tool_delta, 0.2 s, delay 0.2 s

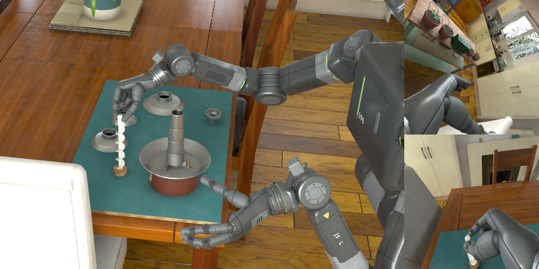R -159 989 1550, -27 75 -60, -91 0 41, 2, tips 15 33 124, 16 56 126, 6 44 68, -10 40 60, -21 40 55. L 43 828 991, -95 1 31, 28 -41 87, 96, tips 15 12 123, 21 -106 124, 4 -106 125, -13 -107 122, -28 -104 102. Base. Camera 1958, 4 55 83, 100 -6 0

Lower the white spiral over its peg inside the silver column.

R519499473500500500498t501510497i502491497m500500497r500501497l500501497 L500500500 B500500500
